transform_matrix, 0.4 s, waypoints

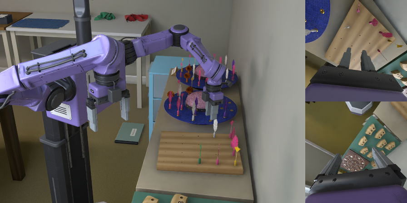R 402 -331 440, 0 0 -100, 39 92 0, 94. L 489 289 184, 0 0 -100, 77 -63 0, 32. Base. Camera 958 -1064 965, -44 78 -45, 87 49 0
right matrix: -0.922 0.388 0.001 0.402 0.388 0.922 0.000 -0.331 -0.001 0.001 -1.000 0.440; gripper: 0.094
left matrix: 0.633 0.774 0.001 0.489 0.774 -0.633 -0.002 0.289 -0.001 0.002 -1.000 0.184; gripper: 0.032
base: 0.000 0.000 0.000

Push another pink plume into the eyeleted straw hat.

right matrix: -0.922 0.388 0.001 0.402 0.388 0.922 0.000 -0.331 0.000 0.001 -1.000 0.439
left matrix: 0.354 0.935 0.005 0.585 0.935 -0.354 -0.001 0.329 0.001 0.005 -1.000 0.157
